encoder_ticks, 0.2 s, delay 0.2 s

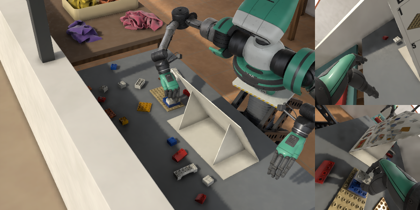R joints 114 98 -109 127 -67 59 125, 378 -270 46, -1 1 -100, 25 97 0, 19, tips 17 24 124, 16 70 126, 7 45 62, -10 43 56, -22 42 51. L joints 13 64 23 127 62 -88 24, 472 364 148, 0 1 -100, -100 0 0, 96, tips 15 12 123, 21 -106 124, 4 -106 125, -13 -107 122, -28 -104 102. Torso joints 149. Base. Camera 1455 724 1189, -54 -56 -63, -72 70 0
3344,3160,806,3497,1291,2719,3465,19,17,24,124,16,70,126,7,45,62,-10,43,56,-22,42,51,2197,2772,2306,3498,2756,1043,2321,96,15,12,123,21,-106,124,4,-106,125,-13,-107,122,-28,-104,102,149,0,0,2048

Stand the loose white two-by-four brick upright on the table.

3344,3160,806,3497,1291,2718,3464,25,16,19,124,16,75,126,7,43,72,-10,41,63,-21,40,56,2197,2772,2306,3498,2756,1043,2321,96,15,12,123,21,-106,124,4,-106,125,-13,-107,122,-28,-104,102,149,0,0,2048
